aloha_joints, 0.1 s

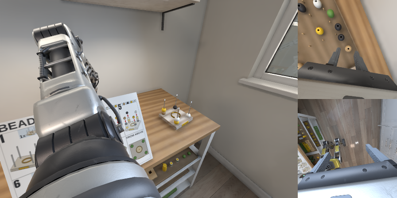R joints 6 138 20 91 -38 109 -163, 305 -352 446, 0 0 -100, 0 -100 0, 110. L joints 12 120 -87 70 -49 46 87, 5 772 97, -32 24 -92, 60 80 0, 42. Torso joints 368. Base. Head 62 30. Camera 83 80 467, 41 77 -50, 88 -47 0
[0.205, 2.100, -1.519, 1.230, -0.857, 0.803, 1.511, 0.38, 0.106, 2.407, 0.357, 1.589, -0.668, 1.897, -2.850, 1.00, 0.368, 0.000, 0.000, 0.000, 1.080, 0.518]

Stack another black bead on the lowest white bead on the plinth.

[0.302, 2.074, -1.699, 1.156, -0.776, 0.782, 1.428, 0.38, 0.107, 2.407, 0.357, 1.590, -0.669, 1.896, -2.850, 1.00, 0.368, 0.000, 0.000, 0.000, 1.078, 0.519]
